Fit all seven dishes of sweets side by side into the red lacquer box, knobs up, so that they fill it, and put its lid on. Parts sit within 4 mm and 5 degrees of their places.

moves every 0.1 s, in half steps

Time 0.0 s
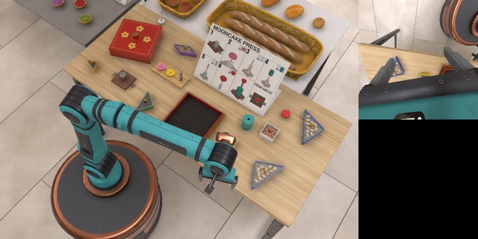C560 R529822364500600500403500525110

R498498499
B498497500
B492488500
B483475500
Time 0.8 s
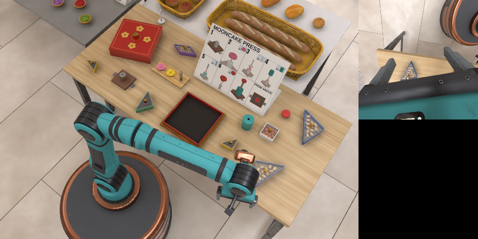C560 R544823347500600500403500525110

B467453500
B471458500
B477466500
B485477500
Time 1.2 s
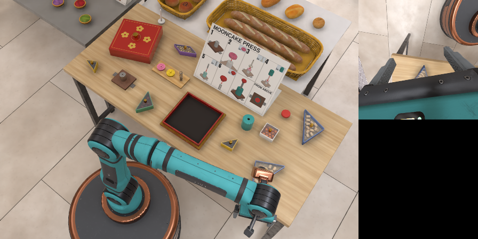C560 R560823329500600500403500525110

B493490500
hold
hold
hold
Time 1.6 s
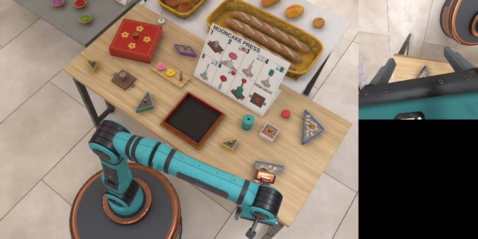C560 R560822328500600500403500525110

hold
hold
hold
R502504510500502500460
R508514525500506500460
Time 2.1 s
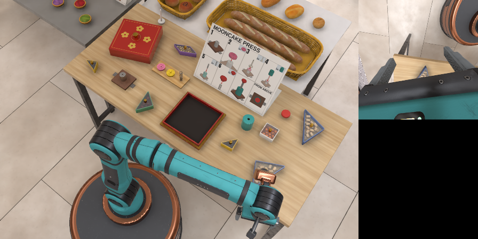C560 R561823328500600500403500525110

R519530551500512500460
R529544577500516500460
R536556596500522500468
R539562607500524500500
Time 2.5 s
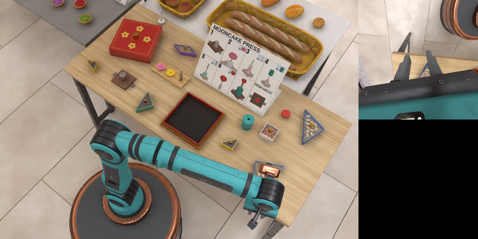C560 R565829338499600499405500532034

R540566611501524497500
R541566613501524497500
R542566615501524497500
R542568615502526499500
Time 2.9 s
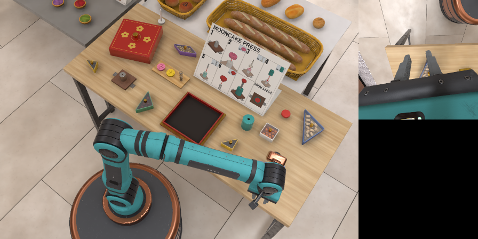C560 R572840356500600499411500545034

R542568613502526499500
R542568614502526499500
R542568613502524499500
R542566613502524499500
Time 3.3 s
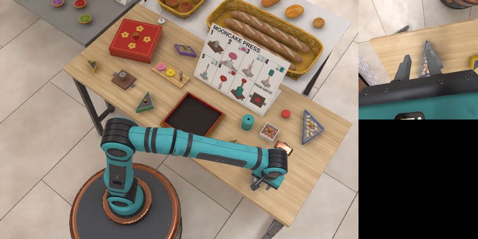C560 R579851374499600499418500557034

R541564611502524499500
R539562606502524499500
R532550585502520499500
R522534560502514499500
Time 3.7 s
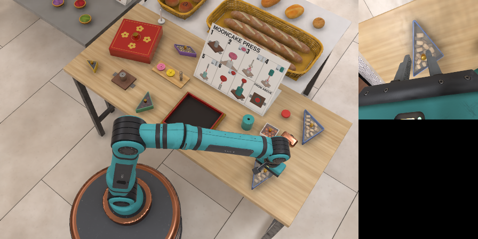C560 R585861391499600499426500567034

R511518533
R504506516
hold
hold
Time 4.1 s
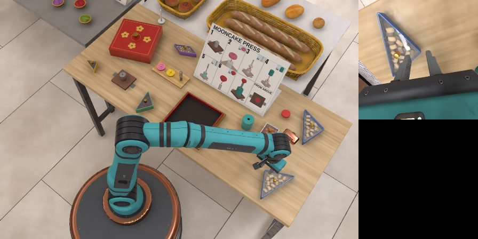C560 R587864395500600500428500570034

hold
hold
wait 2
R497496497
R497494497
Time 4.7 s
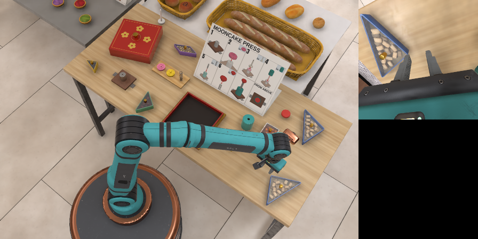C560 R587864395500600500428500570034

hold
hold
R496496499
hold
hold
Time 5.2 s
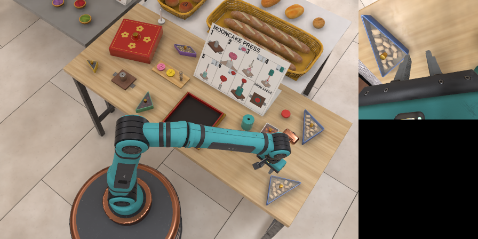C560 R587863395500600500428500570034

R504496490
R514494478
R536492454
R553490432
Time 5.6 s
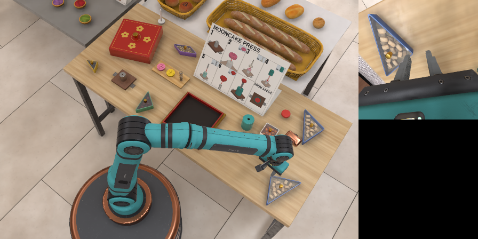C560 R590863391500600500428500570034

R565496418
R565504418
R551524434
R533542457499500499500
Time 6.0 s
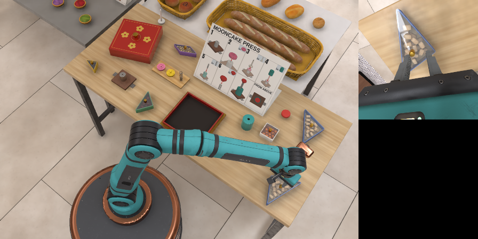C560 R599863380500600500428499570034

R516546476
R506538489
R500522494
hold
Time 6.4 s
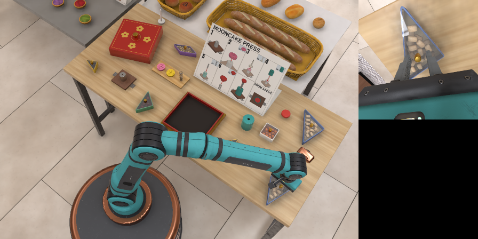C560 R601870377500600500428500570034

R499502499
R499500499500500500466
hold
hold
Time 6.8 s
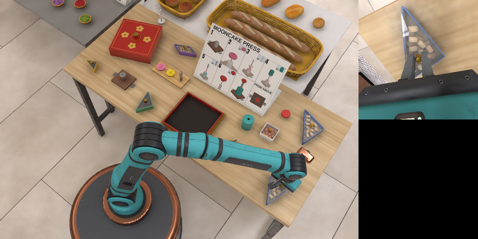C560 R601871377500600500428500570014

hold
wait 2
R497486500
R497470500
R497440500
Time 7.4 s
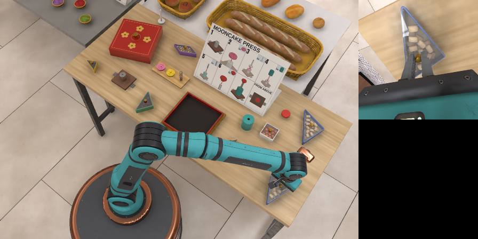C560 R601869377500600500428500570014

R494416500
R480410511501506499500
R460418525501512499500
R432444547500522500500
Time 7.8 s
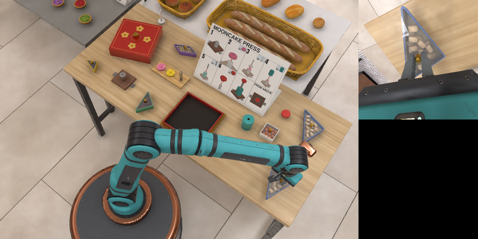C560 R598856380500600500431500572014

R405468566500530500500
R386488580500536500500
R375496586500540500500
R372498589500542500500
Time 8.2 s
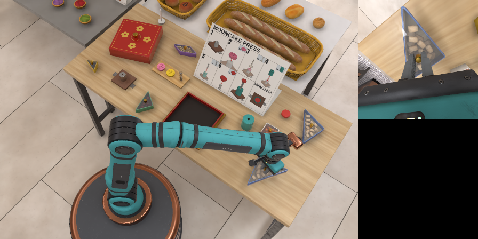C560 R581854392500600499446501584014

R370500589500542500500
R371500589502540501500
R372500587502540501500
R371500587502540501500
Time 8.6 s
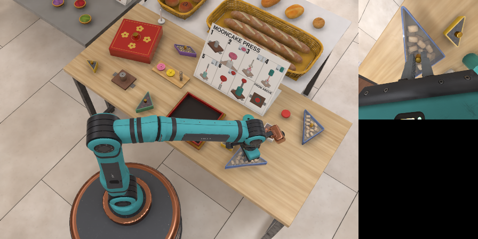C560 R561855406500600499467501594014

R372500588500542500500
R371500589500542500500
R372502589500540500500
R371502589502540500500
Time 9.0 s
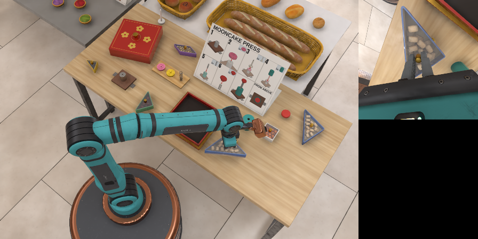C560 R541856421500600499489501599014

R371502589502540500500
R370502590502542500500
R372504589502542500500
R371506588502540500500
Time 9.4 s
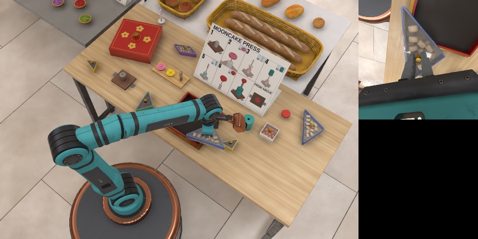C560 R521857435501600499512501599014

R374506588502540500500
R379510585500538502500
R391514576500534502500
R421520554501526502500
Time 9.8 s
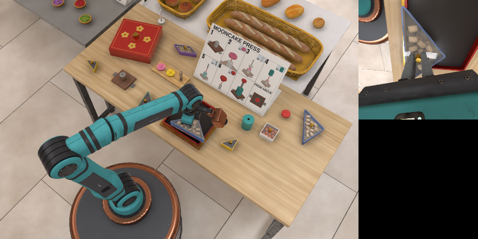C560 R502859448501600499532501595014

R450520533
R476514517
hold
hold
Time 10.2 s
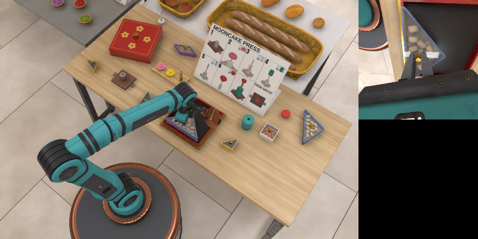C560 R498862451500600499536501593014

hold
R499498498
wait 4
R501498497
hold
hold
hold
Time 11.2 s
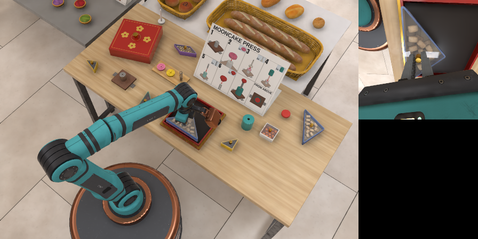C560 R498862451500600499536501593014

hold
R497498499
R498502501
R498504501
R497508499
R497510499
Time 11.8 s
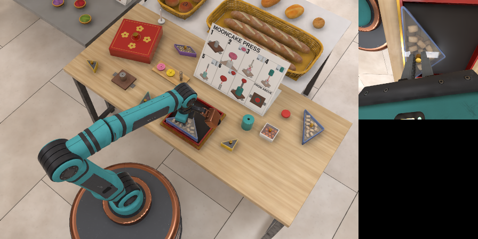C560 R498863451500600499536501593014

R499510498
R499510498
R499510498
R499512498
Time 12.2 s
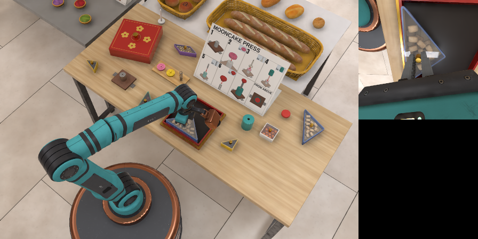C560 R498865451500600499536501593014

R499512498
R499512498
R497510499
R497508499
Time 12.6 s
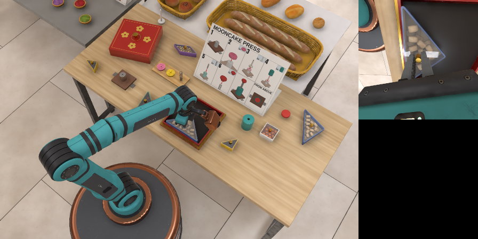C560 R498868451500600499536501593014

hold
hold
hold
R499500498500500500520
hold
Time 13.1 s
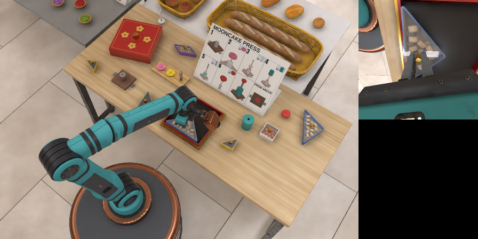C560 R498868451500600500536500593014

hold
hold
R499492498
R499482498
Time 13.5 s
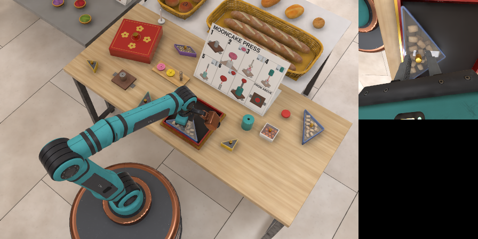C560 R498868451500600500536501593034

R496466501
R490446506
R471444520500502500500
R444456539500504500500
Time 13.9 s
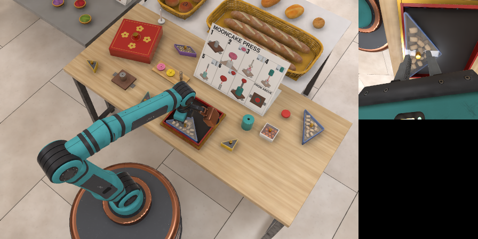C560 R497862452500600500537500593034

R418478558500504500500
R399496571500506500500
R387506578
R384512581503506501500
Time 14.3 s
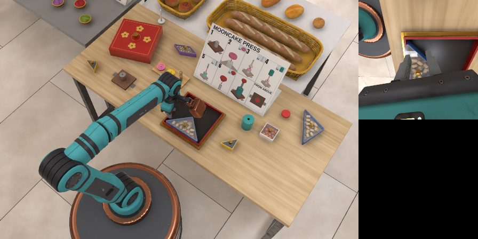C560 R480860464501600499539501592034

R381514583503506501500
R382514584503506501500
R382514583501506502500
R385514581501506502500
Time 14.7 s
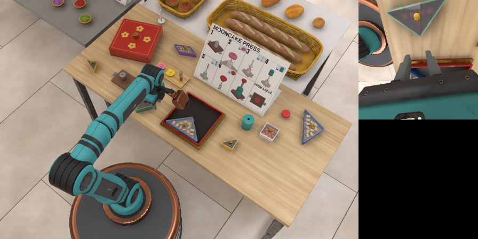C560 R462862478501600499543500590034

R399512571
R422510555502504504500
R449506536
R471502519
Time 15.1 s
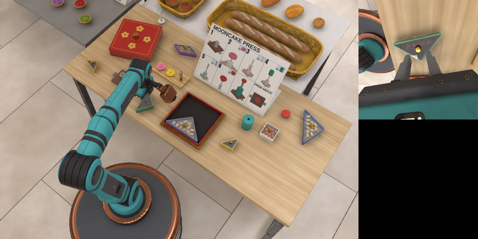C560 R451864486501600499544500590034

hold
hold
hold
hold
R499508498
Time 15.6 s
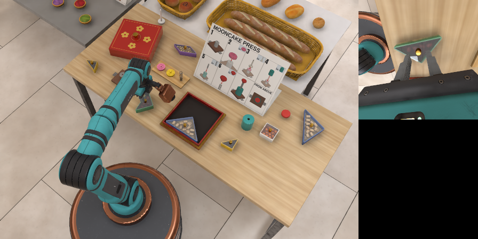C560 R449864487500600500545500589034

R499520498
R499532498
R500536500
R500532500
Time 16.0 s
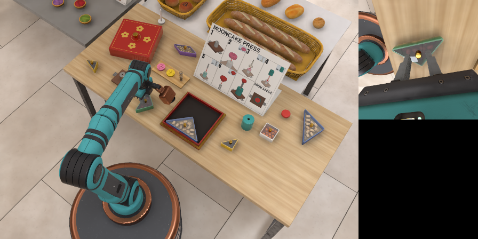C560 R449868487500600500545500590034

R499522498
R499512498
hold
hold
